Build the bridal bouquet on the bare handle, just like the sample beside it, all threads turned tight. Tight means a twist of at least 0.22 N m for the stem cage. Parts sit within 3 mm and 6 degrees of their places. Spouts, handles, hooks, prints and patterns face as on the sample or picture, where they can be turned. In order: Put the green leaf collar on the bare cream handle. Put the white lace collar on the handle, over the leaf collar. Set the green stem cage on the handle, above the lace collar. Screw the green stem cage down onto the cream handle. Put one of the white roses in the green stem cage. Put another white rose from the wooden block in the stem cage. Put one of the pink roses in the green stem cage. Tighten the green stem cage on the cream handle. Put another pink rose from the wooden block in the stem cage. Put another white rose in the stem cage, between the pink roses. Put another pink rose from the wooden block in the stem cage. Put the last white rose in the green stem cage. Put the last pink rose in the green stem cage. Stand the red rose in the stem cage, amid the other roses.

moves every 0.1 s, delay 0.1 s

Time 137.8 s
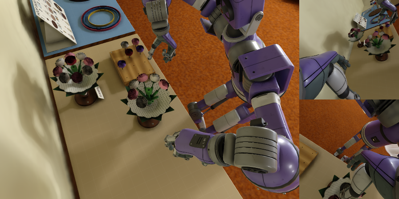C556 R514669426465590475585542531066t515506625i524587625m507587625r490540566e518618497 L532640307500600500586500449080t515501624i524406625m506406625r490460566e598647301

R473516546509485495500e503512519
R474517544509486496500e503513518
R474518544509486496500e504507514
R473520544509485495500e506498511
R474519543508485496500e507492508
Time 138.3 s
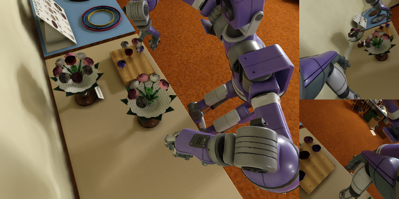C556 R500678450480596481576528559066t515506625i524587625m507587625r490540566e519625508 L532640307500600500586500449080t515501624i524406625m506406625r490460566e598647301

R474519544508486496500e506494507
R474519545509486496500e503501506
R474520544509486496500e500509506
R474520544509485496500e499510505
R474520543508485496500
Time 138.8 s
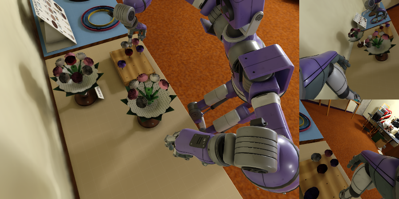C556 R487688474492599491559512580066t515506625i524587625m507587625r490540566e522625512 L532640307500600500586500449080t515501624i524406625m506406625r490460566e598647301

R474520544508485496500
R475520543509486496500
R474520544509485496500
R475521542508486496500
R479526536507488497500
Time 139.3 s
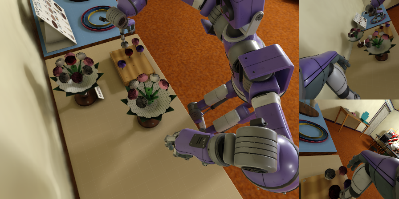C556 R472700499502600506534494594066t515506625i524587625m507587625r490540566e521632514 L532640307500600500586500449080t515501624i524406625m506406625r490460566e598647301

R485530526506491498500
R492528515504494499500
R497520505i499500500
R499511501
hold
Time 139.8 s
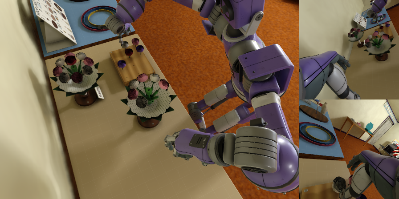C556 R468711507504599511525488596066t515506625i524587625m507587625r490540566e519638513 L532640307500600500586500449080t515501624i524406625m506406625r490460566e598647301

hold
R500501500i500499500m499499500
R500507500t500504500i500495500m499495500
R499515501
R499521501t500504500i500495500m500495500
R499523500t500504500i500495500m500495500
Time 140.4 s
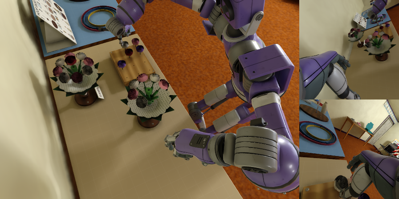C556 R468715507503599511525488596059t515509625i523583625m506583625r490540566e518640512 L532640307500600500586500449080t515501624i524406625m506406625r490460566e598647301

R499520500t500504500i500495500m500495500
R500516500t500504500i500495500m500495500
R500509500t500504500i500495500m500495500
Rt500504500i500495500m500495500
Rt500504500i500495500m500495500
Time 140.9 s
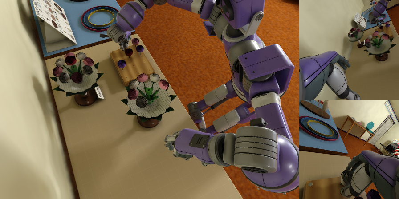C556 R468724507503599511525488596047t515514625i523576625m506576625r490540566e517645510 L532640307500600500586500449080t515501624i524406625m506406625r490460566e598647301

Rt500505500i500495500m500495500
Rt500499500i500495500m501500500
Rt500508499i500497500m500496499
R500498499t501516497i499495498m500493497r500500497
R500489499t501517497i499494498m500492497
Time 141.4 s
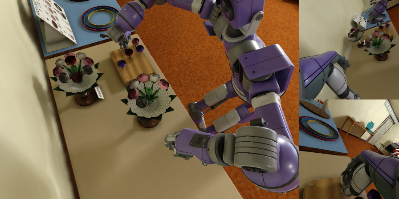C556 R467724507503599511525488596041t515516625i524571626m506573626r490540566e517645510 L532640307500600500586500449080t515501624i524406625m506406625r490460566e598647301

R500477500t501517497i499492498m500490497r500500497
R500462501r500500497
R501453499500501500500t501517497i499491499
R505450491499504502500t501520496i499491498m499489497r500500497
R510452482499507504500t501522496i499490498m499488497r500501497
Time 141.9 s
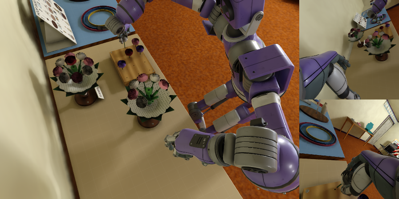C556 R467709507503599511525488596039t515518624i524571625m506572625r490540561e519638513 L532640307500600500586500449080t515501624i524406625m506406625r490460566e598647301

R517460471498510506500t501523495i499489498e504478498
R521468461498514508500r500501498e503475492
R524473456498516509500m500488496r500501498e501475487
R524476456497516509500
R525476454496517509500
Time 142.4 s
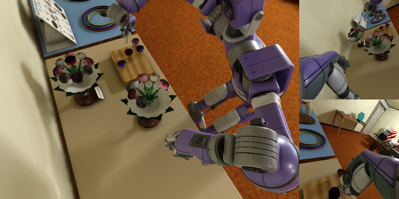C556 R478687488490599508548498588039t515518624i524570626m506572626r490542557e522623510 L532640307500600500586500449080t515501624i524406625m506406625r490460566e597647301

R525476454497517509500r500501499
R525477454497517509500
R524477454497517509500e500481480
R524477454496517509500e501479477
R524477454496516509500e501480475
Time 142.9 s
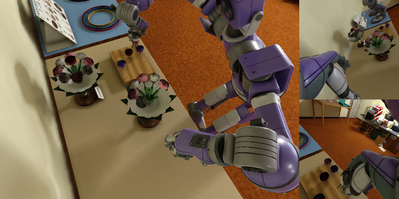C556 R489675466476597508570512571039t515518624i524570626m506572626r490543556e521616503 L532640307500600500586500449080t515501624i524406625m506406625r490460566e597647301

R525477453497516509500e502480473
R525478452497516509500e502482471
R525481451496516508500e501486469
R525483450496515508500
R525486450497513508500
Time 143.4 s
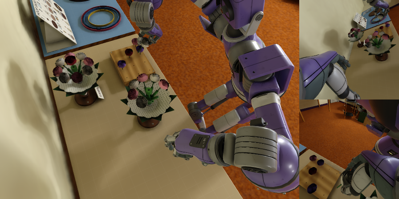C556 R502662441462592512584528547039t515518624i524570626m506572626r490543556e522606488 L532640307500600500586500449080t515501624i524406625m506406625r490460566e597647301

R526489449498512507500
R527492448497511506500
R525495449497510505500e502501459
R526497449498509505500e501507457
R525499450498508505500e503509456
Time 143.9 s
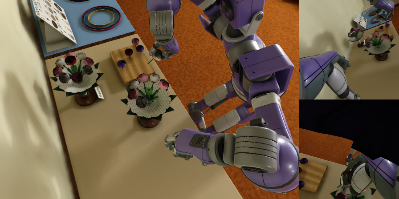C556 R517656411453586519587542525039t515518624i524570626m506572626r490543556e525601462 L532640307500600500586500449080t515501624i524406625m506406625r490460566e597647301

R525500450498507505500e503514455
R526501449498508504500e507515454
R522509456498508504500e511511459
R517518464498507504500e511510467
R509527479498504503500e499518481
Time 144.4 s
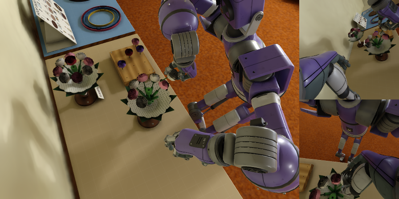C556 R529657388450583524586549512039t515518624i524570626m506572626r490543556e529607442 L532640307500600500586500449080t515501624i524406625m506406625r490460566e598647301

R502531492499502502500e491521493
R499529499499502502500t501520496i499491498m500490497e491516499
R499523500t501517497i499493498m500491498
R499513501
hold
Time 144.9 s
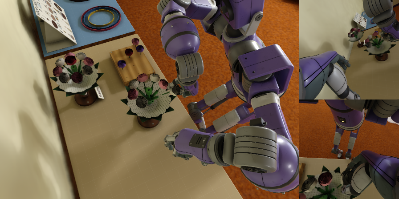C556 R531671383447581525585553506039t515517624i524571626m506572626r490543556e527615437 L532640307500600500586500449080t515501624i524406625m506406625r490460566e597647301

Ri499492498m500491497
hold
R500500500
R496504501500501499500e495508501
R492509502e490516503
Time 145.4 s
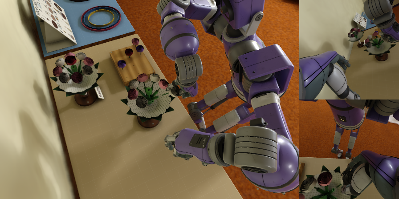C556 R531672383447581525585553506039t515517625i524571625m506572626r490543556e526616437 L532640307500600500586500449080t515501624i524406625m506406625r490460566e597647301

R490510503500501499500
R491509503
R494508503500500499500
R495507503
R493508503
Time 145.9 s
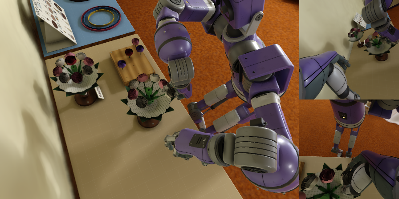C556 R527677384449582526586551505039t515517625i524571625m506572626r490543556e523621439 L532640307500600500586500449080t515501624i524406625m506406625r490460566e597647301

R491510503
R490511503
R489512504t501519496i499491498m500490497e494511502
R489512504t501521496i499490498m500489497e492516504
R490510504t502523495i499489498m500488496e493515503 L499500500
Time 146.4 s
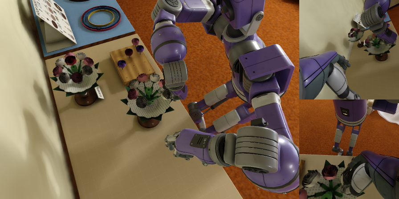C556 R523682386450583526586551505039t515518624i524571625m506572626r490543556e520626441 L532640307500600500586500449080t515501624i524406625m506406625r490460566e598647301

R493507503
hold
hold
hold
R499500500500500500500
hold
